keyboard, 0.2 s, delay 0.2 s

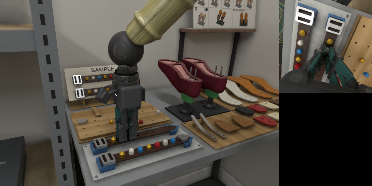R -32 298 486, 0 100 0, -42 0 91, 12. Camera 325, 1 35 94, 100 -2 0

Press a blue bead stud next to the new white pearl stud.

> r2 z12
